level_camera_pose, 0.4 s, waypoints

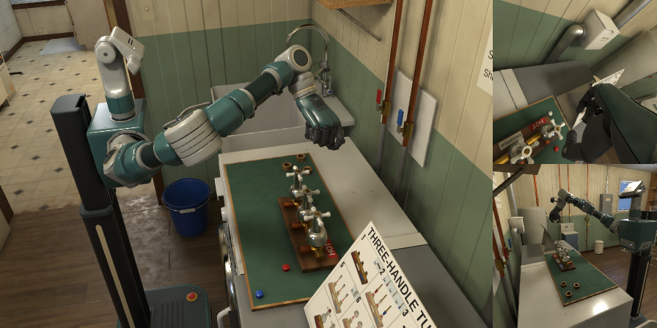R 156 566 913, -5 100 -2, 64 1 -77, 19, tips 16 23 107, 17 70 107, 6 43 75, -10 40 66, -21 40 60. Base. Camera 903, -4 55 83, 100 6 0
R539641478495600498564501423019t500500500i500500500m500500500r500500500l500500500 B500500500

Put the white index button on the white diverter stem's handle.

R546663458491600498525500403016t500502500m500500499r500501500l500499500
